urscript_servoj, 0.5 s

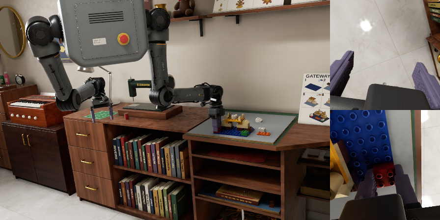R joints -2 -6 71 93 11 -87 62, 146 -580 800, 0 0 -100, -58 81 0, 30. L joints 15 -10 -28 79 -10 -97 39, 463 -12 889, 0 0 -100, 0 -100 0, 94. Torso joints 557. Base. Camera -1371 257 1367, 91 -33 -25, -36 -93 -9
servoj([-0.0262, -0.1112, 1.2320, 1.6278, 0.1958, -1.5141, 1.0903]) # right
rq_move(173) # right
servoj([0.2657, -0.1667, -0.4821, 1.3733, -0.1736, -1.6868, 0.6801]) # left
rq_move(0) # left
set_torso([0.557])
set_base([0.000, 0.000, 0.0000])

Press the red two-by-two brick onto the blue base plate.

servoj([-0.0268, -0.1109, 1.2313, 1.6298, 0.1971, -1.5165, 1.0890]) # right
rq_move(132) # right
servoj([0.2657, -0.1670, -0.4818, 1.3752, -0.1738, -1.6891, 0.6800]) # left
